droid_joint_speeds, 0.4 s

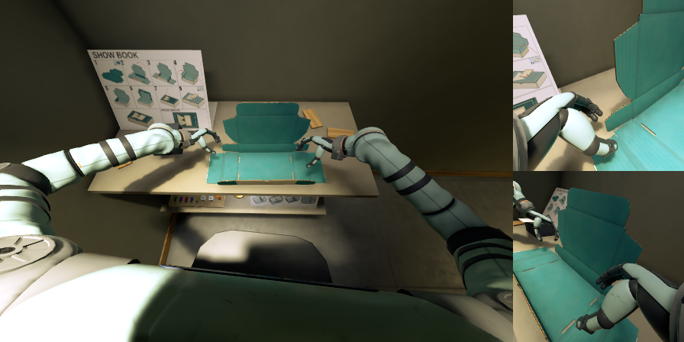R joints 28 47 -32 109 81 -62 44, 450 -121 102, -20 47 -86, 91 41 1, 61, tips 12 3 104, 17 76 105, 3 76 105. L joints 38 65 -57 99 74 -26 54, 496 210 61, -5 -57 -82, -100 8 0, 45, tips 13 -11 104, 17 -68 106, 3 -68 105. Torso joints 273. Base. Head 6 56. Camera 110 7 602, 47 5 -88, 10 -100 -1

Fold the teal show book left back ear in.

[0.29, -0.33, -0.40, 0.10, -0.71, -0.46, 0.40, 0.26, 0.000, 0.000, 0.000, 0.000, 0.000, 0.000, 0.000, 0.000, 0.000, 0.00, 0.00, 0.00, 0.00, 0.00, 0.00, 0.00, 0.44, 0.000, 0.000, 0.000, 0.000, 0.000, 0.000, 0.000, 0.000, 0.000, 0.000, 0.000, 0.000, 0.000, 0.00, 0.00]
